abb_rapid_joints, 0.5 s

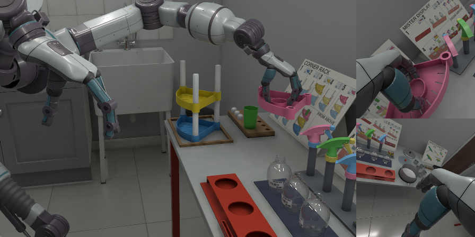R joints 106 65 -33 125 -104 105 -132, 615 -322 358, 0 0 -100, 100 0 0, 119, tips 21 -14 152, 30 130 154, 6 130 155. L joints -27 129 54 80 87 -50 40, 928 423 207, 1 0 -100, -99 -13 -1, 51, tips 22 -21 153, 34 -92 155, 9 -93 154. Torso joints 320. Base. Camera 1031 -910 624, -32 88 -35, 94 34 -1
T_ROB_R: MoveAbsJ [106.4,65.1,-33.4,125.3,-104.5,104.9,-132.4], vmax, fine, tool0;
T_ROB_R: g_MoveTo 119.0;
T_ROB_R: Set_thumb [21.3,-13.6,151.9];
T_ROB_R: Set_index [29.9,129.6,153.6];
T_ROB_R: Set_middle [5.7,130.3,154.5];
T_ROB_L: MoveAbsJ [-27.2,129.4,54.5,79.7,86.8,-49.8,39.9], vmax, fine, tool0;
T_ROB_L: g_MoveTo 51.3;
T_ROB_L: Set_thumb [21.8,-20.6,153.1];
T_ROB_L: Set_index [33.8,-91.8,154.7];
T_ROB_L: Set_middle [8.7,-92.8,154.3];
Set_torso [320.3];
Set_base [0.0,0.0,0.0];

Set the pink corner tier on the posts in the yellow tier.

T_ROB_R: MoveAbsJ [106.3,65.1,-33.4,125.3,-104.5,104.8,-132.4], vmax, fine, tool0;
T_ROB_R: Set_thumb [21.2,-13.5,151.9];
T_ROB_L: MoveAbsJ [-15.9,119.7,55.1,91.8,85.5,-59.8,40.2], vmax, fine, tool0;
T_ROB_L: g_MoveTo 36.5;
T_ROB_L: Set_thumb [24.5,-54.3,145.1];
T_ROB_L: Set_index [31.9,-75.4,151.5];
T_ROB_L: Set_middle [8.2,-75.4,149.3];
Set_base [-0.2,0.0,0.0];
